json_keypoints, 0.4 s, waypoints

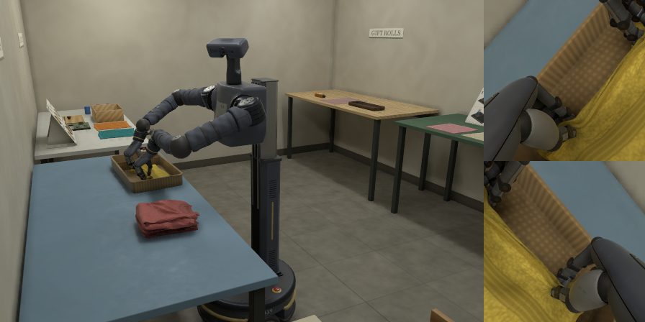R 468 -334 43, -15 1 -99, 92 38 -13, 3, tips 17 34 125, 22 51 126, 9 51 126, -13 47 121, -28 49 109. L 458 -164 42, -14 -3 -99, -96 27 13, 2, tips 14 -33 125, 22 -51 126, 1 -51 127, -13 -47 122, -27 -49 110. Base. Camera 836 1815 724, -39 -87 -30, -91 42 -1
{"right": {"points": [485.5, -335.7, 161.8, 457.6, -338.5, 44.5, 478.2, -330.0, 41.6], "thumb": [17.5, 33.7, 124.9], "index": [21.9, 51.1, 125.9], "middle": [8.7, 51.3, 126.4], "ring": [-12.6, 46.7, 121.2], "little": [-27.9, 49.2, 109.5]}, "left": {"points": [474.6, -160.1, 161.0, 446.8, -160.5, 43.7, 468.2, -166.5, 40.8], "thumb": [14.4, -33.5, 125.1], "index": [22.0, -51.0, 125.9], "middle": [1.2, -50.8, 126.5], "ring": [-12.8, -47.4, 121.9], "little": [-27.1, -48.7, 109.6]}, "base": [0.0, 0.0, 0.000]}

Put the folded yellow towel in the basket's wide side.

{"right": {"points": [473.0, -337.8, 154.5, 460.3, -339.2, 34.7, 478.8, -331.7, 34.3], "thumb": [18.5, 62.9, 112.8], "index": [19.9, 38.3, 120.0], "middle": [4.7, 46.5, 121.6], "ring": [-13.7, 53.7, 122.2], "little": [-30.0, 55.2, 110.5]}, "left": {"points": [461.7, -161.4, 155.0, 448.1, -161.9, 35.4, 467.4, -167.2, 34.9], "thumb": [18.4, -63.7, 112.1], "index": [20.1, -38.1, 119.9], "middle": [4.2, -45.0, 121.7], "ring": [-12.8, -54.4, 122.9], "little": [-28.1, -53.7, 109.6]}}
